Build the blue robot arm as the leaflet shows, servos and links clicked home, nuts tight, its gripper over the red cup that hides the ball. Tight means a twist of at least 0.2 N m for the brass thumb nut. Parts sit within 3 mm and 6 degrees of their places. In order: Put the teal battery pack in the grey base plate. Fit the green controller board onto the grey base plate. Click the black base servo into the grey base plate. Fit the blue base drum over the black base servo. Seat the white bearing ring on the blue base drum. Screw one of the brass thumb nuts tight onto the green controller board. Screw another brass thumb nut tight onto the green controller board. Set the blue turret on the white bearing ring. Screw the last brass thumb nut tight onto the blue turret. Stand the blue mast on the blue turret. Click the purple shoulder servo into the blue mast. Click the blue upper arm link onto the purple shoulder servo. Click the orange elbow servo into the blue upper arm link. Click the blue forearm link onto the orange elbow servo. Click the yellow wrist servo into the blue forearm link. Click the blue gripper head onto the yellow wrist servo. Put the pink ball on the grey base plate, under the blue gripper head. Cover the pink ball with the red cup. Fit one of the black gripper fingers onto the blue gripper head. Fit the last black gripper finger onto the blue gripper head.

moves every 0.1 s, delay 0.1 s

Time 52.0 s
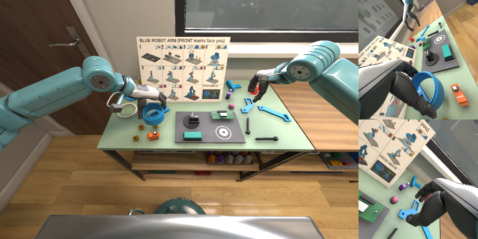C554 R579587346501600500510500599049t516514624i521579626m504579626e622558267 L480592329502600501412502453087t515511623i521409626m504409625e395557285

L562489502502514501500
L561488502502513501500e552491529
L557491501502512501500
L550497501503511501500
L533509500502507500500
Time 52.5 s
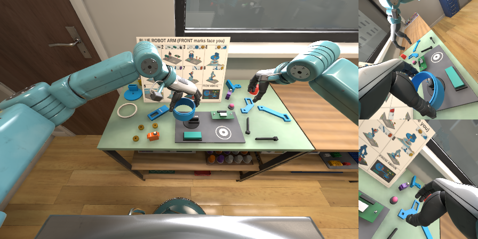C554 R579587346500600500510500599049t516514624i521579626m504579626e622558268 L511588330500600503403501475087t515511623i521409626m504409625e422554299

L516519500501503500500
L505525500
L501525500
L500520500
L499514500
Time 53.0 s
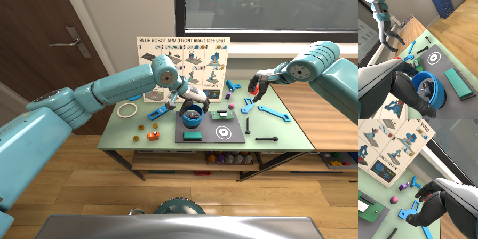C554 R579587346500600500510500599049t516514624i521579626m504579626e622558267 L515599330500600504403500477087t515511623i521409626m504409625e426560299

L500507500
hold
hold
hold
L500505500500501500500
L500509500500502499500
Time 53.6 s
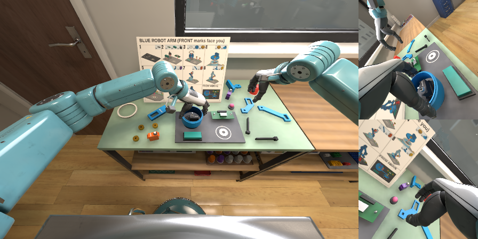C554 R579587346500600500510500599049t516514624i521579626m504579626e622558267 L515602330500600504403501478087t515511623i521409626m504409625e426562298

L501510500
L500507500
L500505500
L500504501
L500503502
